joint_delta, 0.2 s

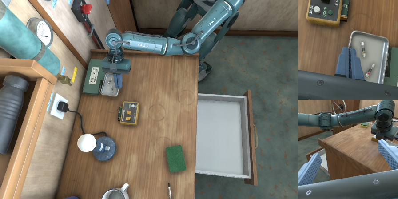R joints 42 22 -3 113 -80 83 -42, 435 -92 1052, 12 98 -14, 96 -7 28, 110. L joints 81 10 -56 56 30 -101 -110, 676 181 915, 41 36 -84, 66 -75 0, 2. Torso joints 254. Camera 729 597 1676, -14 -33 -93, -78 62 -11

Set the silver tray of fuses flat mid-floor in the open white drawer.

L522517512522511468487499
